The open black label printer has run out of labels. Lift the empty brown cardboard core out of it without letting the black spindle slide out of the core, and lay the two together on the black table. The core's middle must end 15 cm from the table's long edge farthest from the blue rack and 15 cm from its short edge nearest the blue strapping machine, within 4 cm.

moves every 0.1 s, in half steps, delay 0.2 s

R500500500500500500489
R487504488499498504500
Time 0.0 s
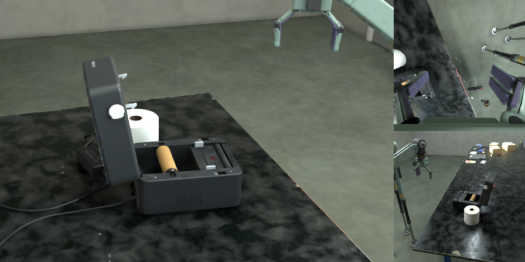C527 R569627613499600501600501499120e594603691

R465510469500496508479
R443518451498496514500
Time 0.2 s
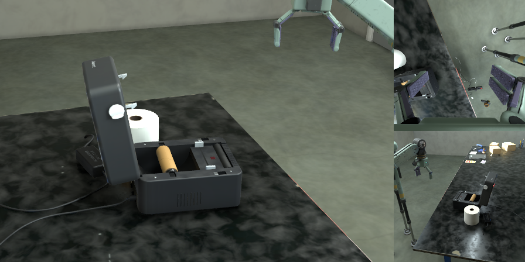C527 R569627613498600501600502499119e594603691

R429522436496494520478e473500455
R420524429497492524500e474500451
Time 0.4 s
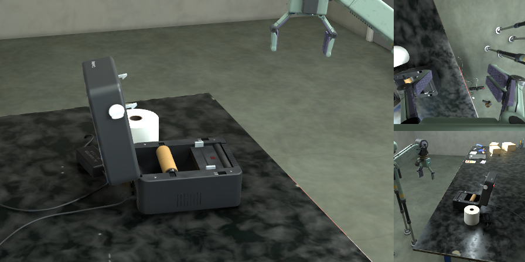C527 R564629609495600501600505501106e592604689

R420526429497490526484e474504451
R418528429496490528500e474510453
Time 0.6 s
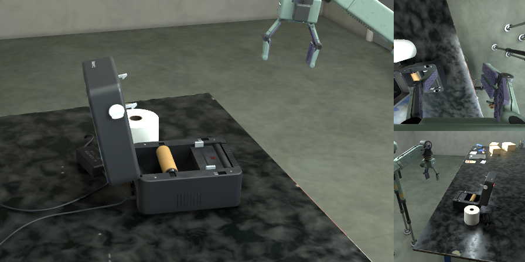C527 R556631602488599500599513503088e589604684

R420528431496490528481e477510456
R420528431494490527500e477514458
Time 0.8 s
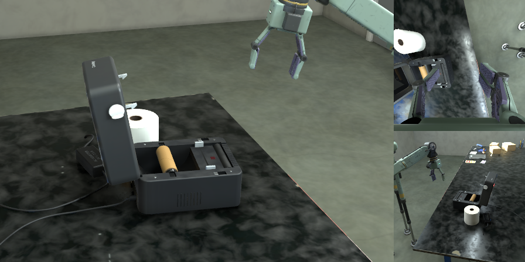C527 R547634594478598498597522507082e587604678

R419530433494490527486e475524457
R419534435495490526500e473534457
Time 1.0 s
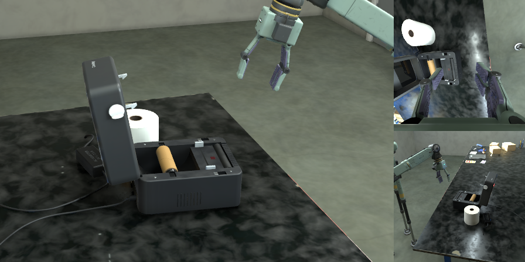C527 R538637587469595496594531510066e584605673

R417538435497490526482
R418542437497492524500
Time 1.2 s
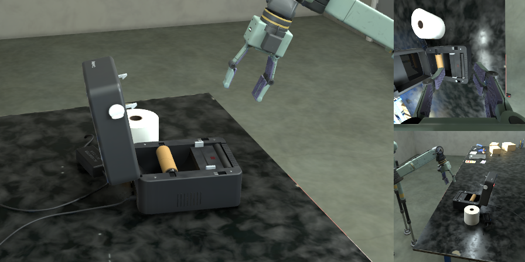C527 R530641580461592494591540513059e581608668

R421548442496494522500
R430550453495494517500
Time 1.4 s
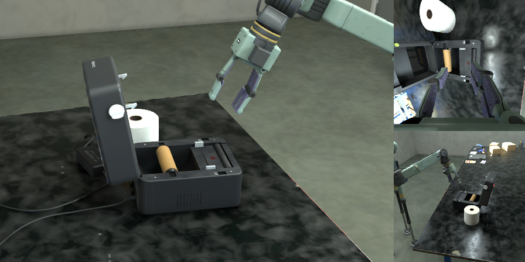C527 R521645573453588492587547516046e578611662

R444548470496496513500e488526478
R463534483
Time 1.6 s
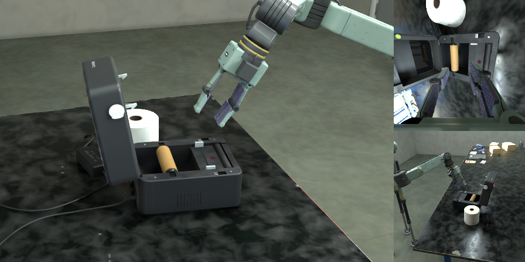C527 R512650567448585490583553517045e576615657

R485514494499498504500
hold
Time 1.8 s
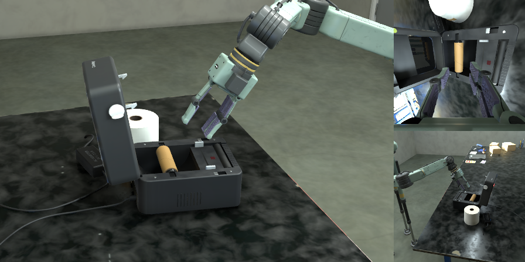C527 R507655564445583489581556517045e574618654

hold
R498504499
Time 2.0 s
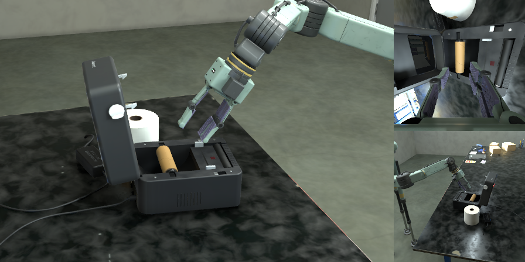C527 R506656564444582488580557518045e574619654

R485522502
R472542504
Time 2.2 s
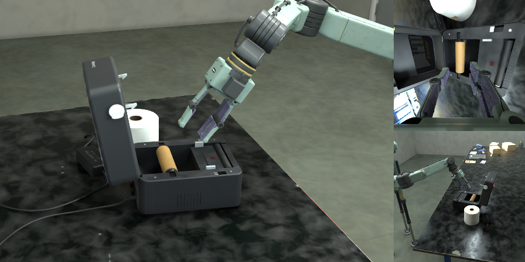C527 R506656564444582488580557518045e574619654

R463556504
R462560502
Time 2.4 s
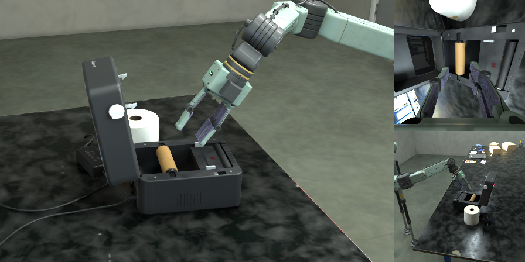C527 R504659564444582488580557518045e574621654

R468552497e494526490
R472542496e496518486
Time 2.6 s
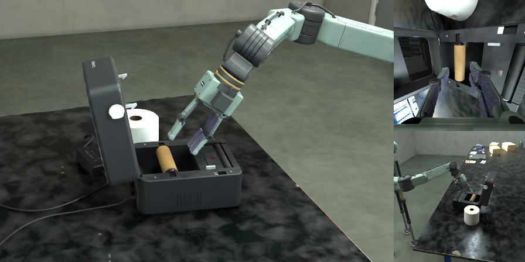C527 R500666564444582488580557518045e573624653

R478530496
R484522498
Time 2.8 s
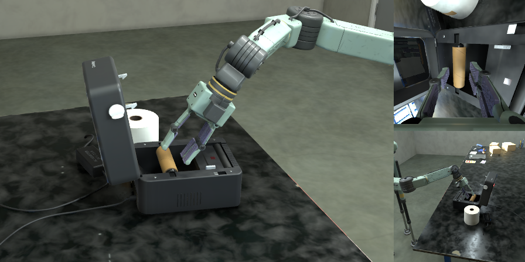C527 R496671564444582488580557518045e572628652

R490516497
R495510496
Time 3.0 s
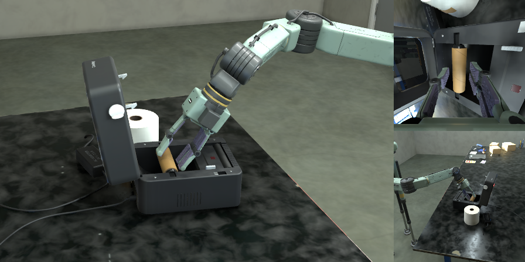C527 R494674564444582488580557518045e572629650

R496504499
hold
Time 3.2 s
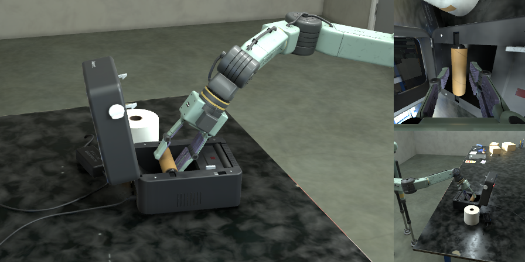C527 R493676563444582488580557518045e571631650

hold
R500500500500500500480
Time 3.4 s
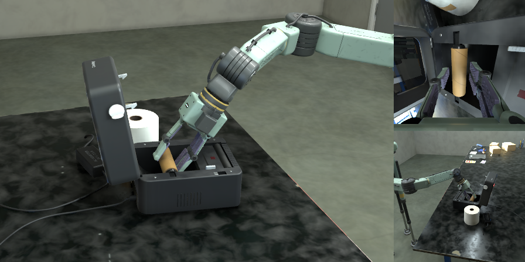C527 R493676563444582488580557518045e571631649

hold
hold
hold
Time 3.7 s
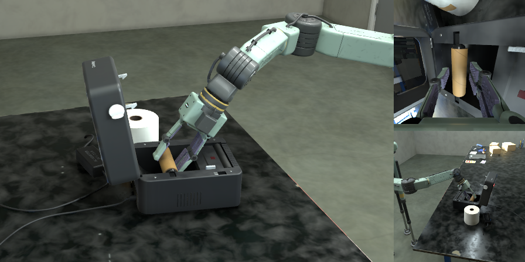C527 R493676563444582488580557518045e571631649

hold
hold
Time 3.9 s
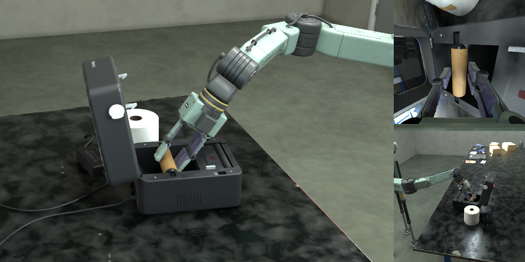C527 R493676563444582488580557518034e571631649

hold
R500500500500500500492
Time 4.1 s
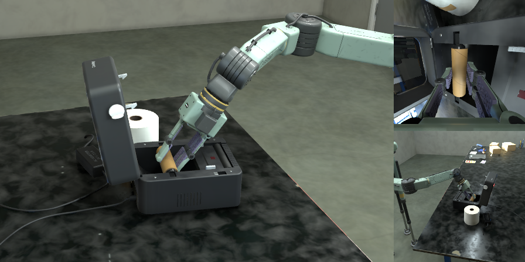C527 R493676563444582488580557518030e571631649

hold
hold
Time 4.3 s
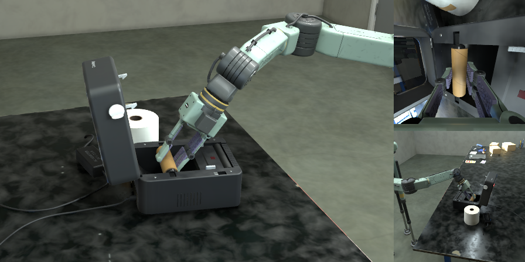C527 R493676563444582488580557518029e571631649

hold
hold
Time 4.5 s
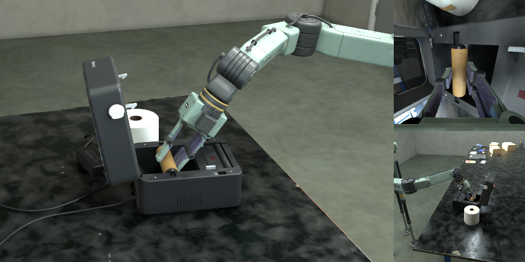C527 R493676563444582488580557518029e571631649

R500486500
R500470500
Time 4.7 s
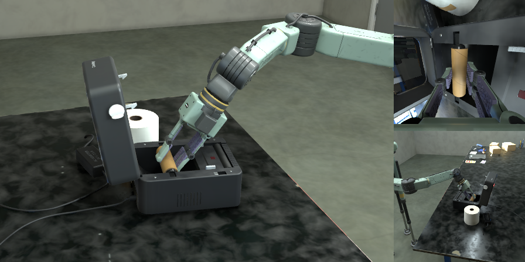C527 R493676563444582488580557518029e571631649

R500446500
R500430500e507464491
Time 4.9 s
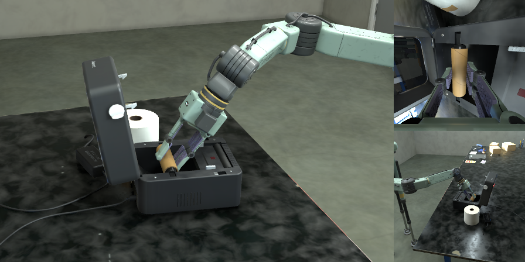C527 R493674563444582488580557518029e571631649

R500428500e507462490
R500438500e507470491
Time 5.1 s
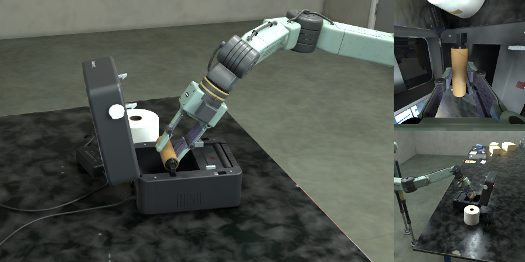C527 R493668563444582488580557518029e572629649

R498466499
hold
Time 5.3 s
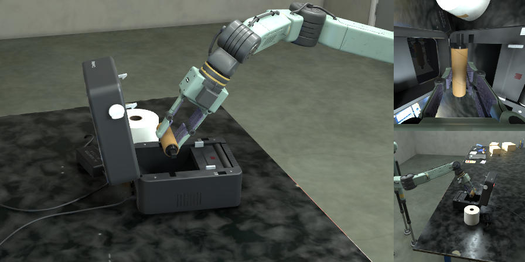C527 R493660563444582488580557518029e572624648

hold
R502500523
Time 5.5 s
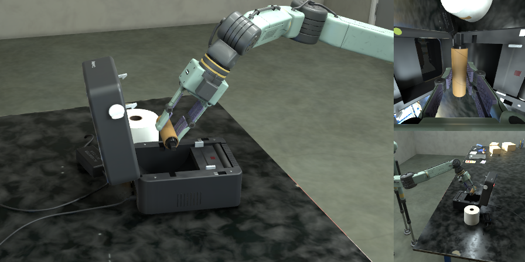C527 R493657563444582488580557518029e573622647

R503500549500502500500
R503500578500506500500
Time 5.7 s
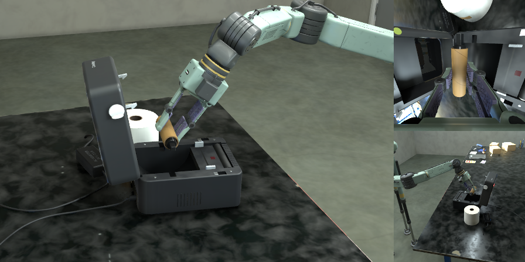C527 R493657564444582488580557518029e573622647

R503500592501508498500e513496579
R503500601501510498500e517488578
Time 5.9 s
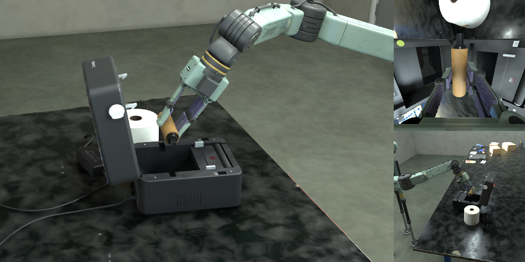C527 R493657570444582488580557517029e573622652

R501498604501512498500
R502500609501512498500
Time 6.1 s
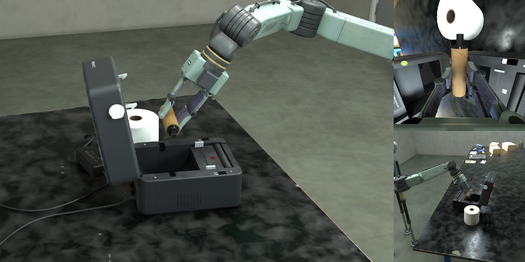C527 R493657581444582490581557514029e574622661

R503502605501512498500
R503502607501514498500e528496568
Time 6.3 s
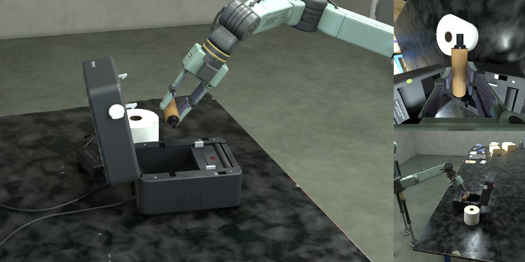C527 R494657592443582493581557510029e577621669

R501498604501514498500e531496565
R502498602501514498500e532498561
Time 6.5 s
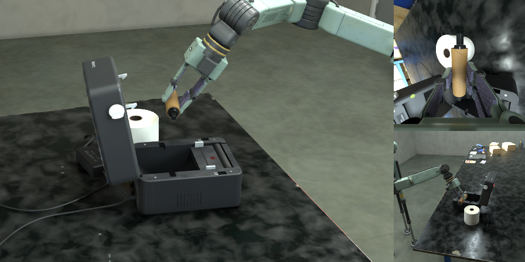C527 R494658604444582495582557507029e579622678

R504502603501514498500e535500560
R504504603501512498500e537502558
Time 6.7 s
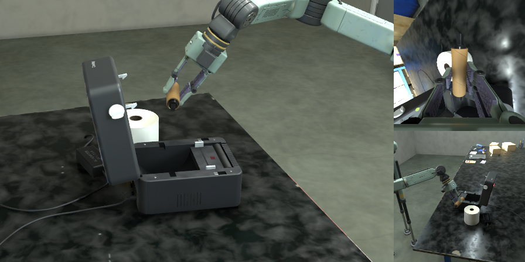C527 R494657615444583498583556502029e583621685

R503506605501510498500e537504554
R502516602500510492500
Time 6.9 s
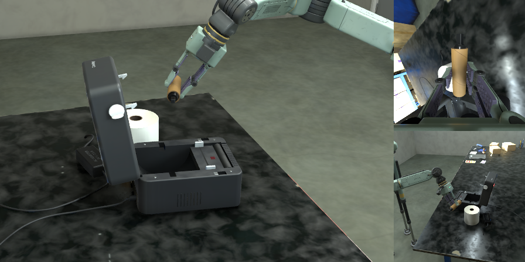C527 R495657627444583501583556498029e587621692

R501528598499508483500
R500546589497506472500
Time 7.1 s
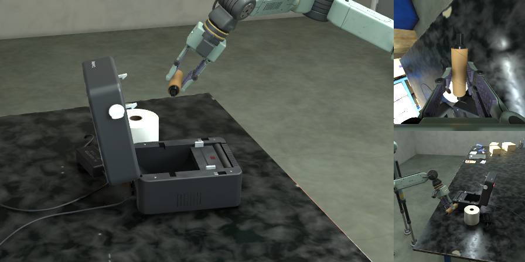C527 R495658638445584503583555495029e591622698

R499562577499502466500
R498578558500500465500e481530486
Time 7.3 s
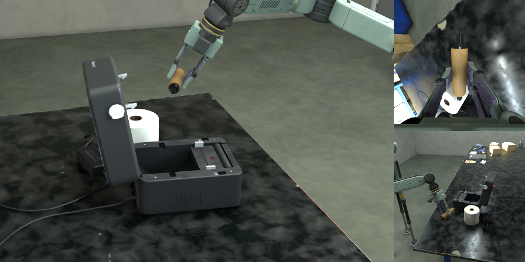C527 R495662649452588504587548492029e593624702

R497586539497500468500e478530481
R498578520497502474500
